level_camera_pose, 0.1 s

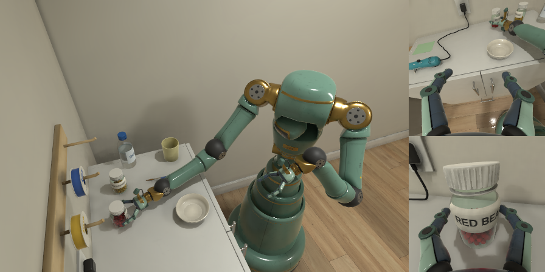R -283 799 507, -79 9 -60, -60 0 80, 63, tips 0 -41 97, 0 33 97. L 189 654 511, -83 48 -27, -19 22 96, 65, tips 0 39 97, 0 -37 97. Camera 842, 0 66 75, 100 -1 0
R429700377421509440440500580063t500500500i500500500 L547663378417548473481522596065t500500500i500500500

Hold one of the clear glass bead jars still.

R429700377421509440440500580059i500496500 L542664378424554464474526593068t500501500i500498500
